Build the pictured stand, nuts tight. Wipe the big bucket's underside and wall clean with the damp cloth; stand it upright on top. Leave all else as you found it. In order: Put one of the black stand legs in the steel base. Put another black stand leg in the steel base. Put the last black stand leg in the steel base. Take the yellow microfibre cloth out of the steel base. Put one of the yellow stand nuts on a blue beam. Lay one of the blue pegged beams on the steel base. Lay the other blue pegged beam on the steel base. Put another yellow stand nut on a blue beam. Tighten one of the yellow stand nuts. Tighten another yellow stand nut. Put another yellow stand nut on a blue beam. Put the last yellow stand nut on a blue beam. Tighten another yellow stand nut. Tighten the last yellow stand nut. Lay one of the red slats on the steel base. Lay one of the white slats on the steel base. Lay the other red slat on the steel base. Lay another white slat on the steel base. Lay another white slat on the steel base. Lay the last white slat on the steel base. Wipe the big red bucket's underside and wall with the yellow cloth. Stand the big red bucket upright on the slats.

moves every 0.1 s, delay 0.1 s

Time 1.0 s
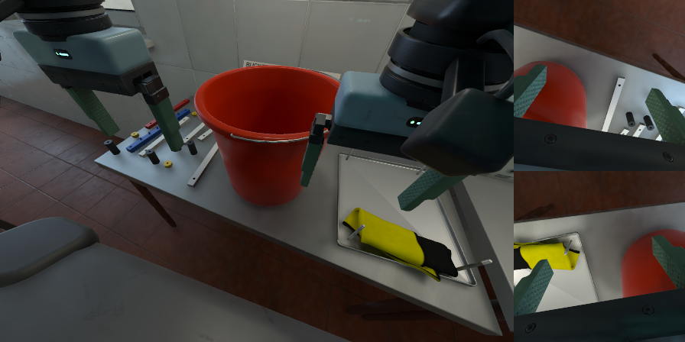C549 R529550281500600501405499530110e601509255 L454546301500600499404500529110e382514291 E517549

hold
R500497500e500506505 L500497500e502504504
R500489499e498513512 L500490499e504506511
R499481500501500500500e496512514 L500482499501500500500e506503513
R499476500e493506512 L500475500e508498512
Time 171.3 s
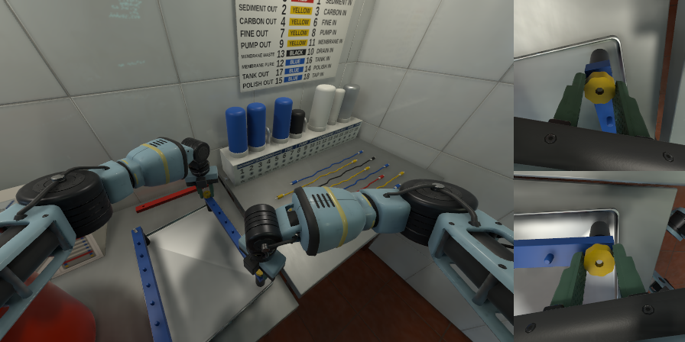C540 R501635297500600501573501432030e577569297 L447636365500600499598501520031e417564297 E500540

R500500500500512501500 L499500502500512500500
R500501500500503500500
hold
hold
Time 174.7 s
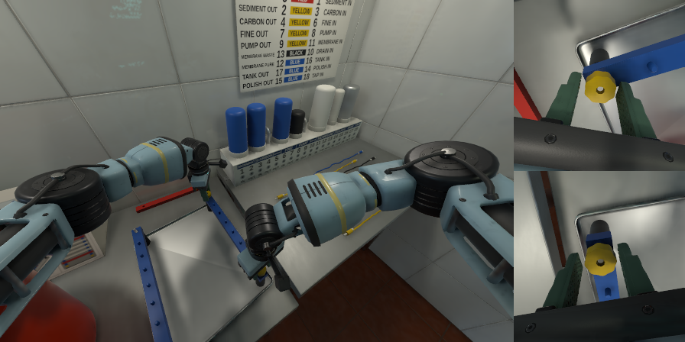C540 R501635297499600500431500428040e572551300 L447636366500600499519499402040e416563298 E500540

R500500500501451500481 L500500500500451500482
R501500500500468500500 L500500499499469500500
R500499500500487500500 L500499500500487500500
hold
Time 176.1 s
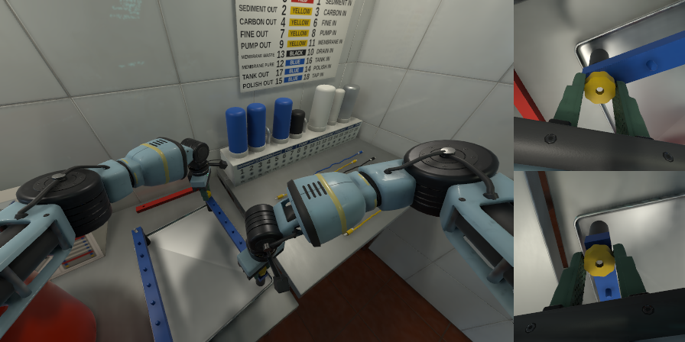C540 R501635297499600501416500446031e572551300 L447636366500600499495499400031e417563298 E500540

R501499500500554500500e502503500 L500499499500554500500e499498500
R501499500500554500500 L500499499500554500500
R501499500500553500500 L500499499500553499500
R501499500500553501500 L500499498500553499500
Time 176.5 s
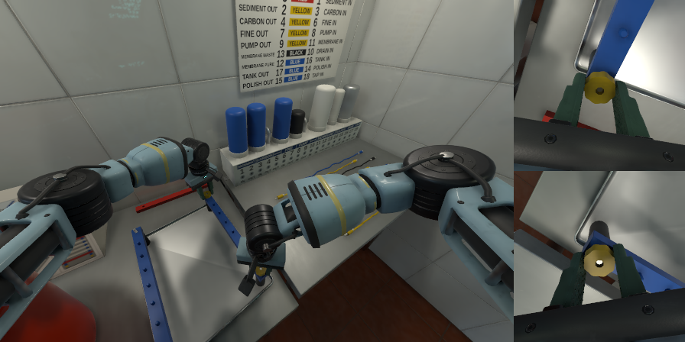C540 R501635297500600501401499514031e573553300 L447636366499600499431499428031e417563298 E500540

R501499500500554501500e503504499 L500499498500553500500e498498500
R500499500500553501500 L499499498500553500500
R500499500500553500500 L499499498500553500500
R501499500500553500500 L499499498500553500500
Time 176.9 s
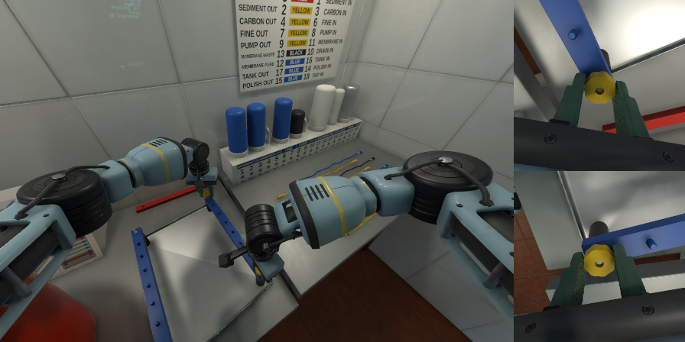C540 R501635297500600501451499587031e574555300 L447636366500600499401500511031e417563297 E500540

R501499500500553500500e503505499 L499499498500553500500e500498500
R501499500500553500500 L499499499500553500500
R501499500500553500500 L499499499500553500500
R500499499500553500500 L498499499500553500500
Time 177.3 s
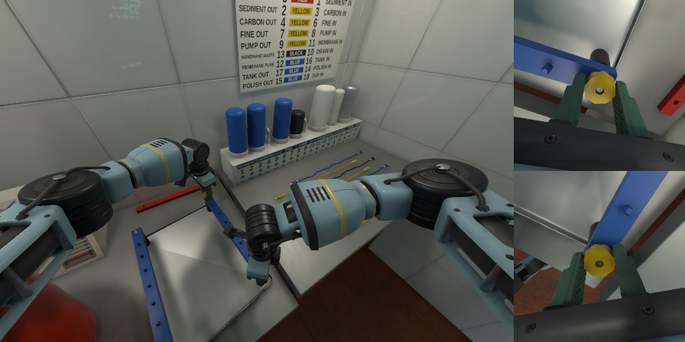C540 R501635298499600501529499596031e575559299 L447637366500600499439500579031e417564298 E500540

R500499499500553500500e502505499 L498499499500553500500e499498501
R500499499500553501500 L498499500500553500500
R500499499500553501500 L498499500500553500500
R500499499500553500500 L498499500500553500500
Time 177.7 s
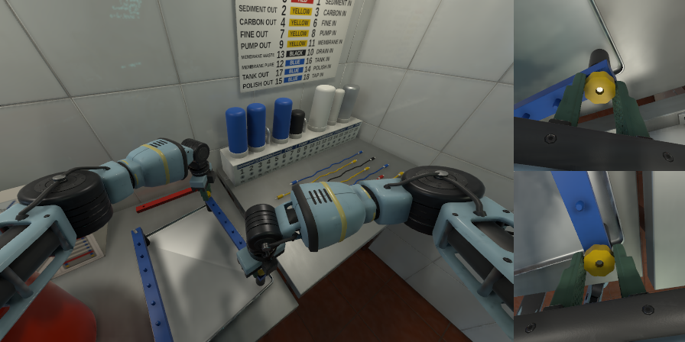C540 R501635298499600501590500544031e576562299 L447637366500600499516501599031e417564298 E500540

R500499499499553500500e502507499 L498500501500552500500e500498501
R500499499499553501500 L498500501500553500500
R500499499499553501500 L498500501500553500500
R500499499499553501500 L499500502501554500500
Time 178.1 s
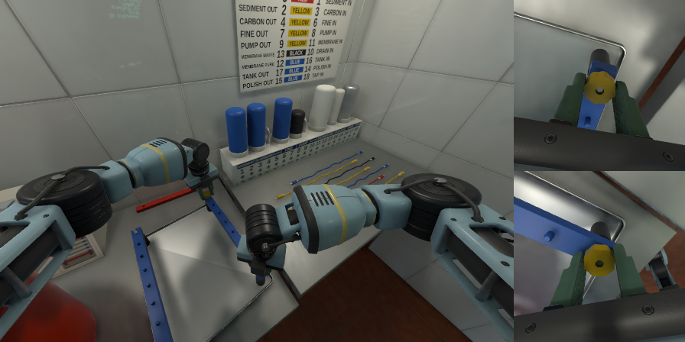C540 R501635298500600501594501466031e577566298 L447636365500600498582501557031e417564298 E500540

R500499499499553501500e502508498 L499500502501553500500e500498500
R500499499500550501510 L499499502501549499510
R500499499500532500509 L500499502501531499500
R499499499500512500500 L500500501500512500500
